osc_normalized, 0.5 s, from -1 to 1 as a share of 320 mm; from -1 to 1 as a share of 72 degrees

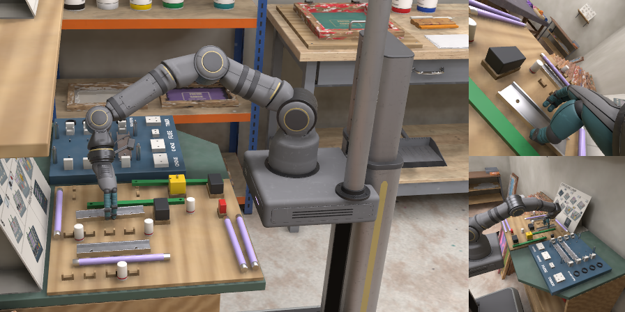R 552 154 30, 0 0 -100, -6 100 0, 45, tips 12 11 104, 18 68 106, 3 69 105. Base. Camera 564 1674 969, -18 -87 -46, -98 18 5

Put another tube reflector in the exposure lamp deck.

[0.001, 0.000, -0.010, 0.000, 0.000, 0.000, 0.08, 0.000, 0.017, 0.000, 0.000, -0.019, 0.000, 0.000, -0.019, 0.000, 0.000, 0.000, 0.000]
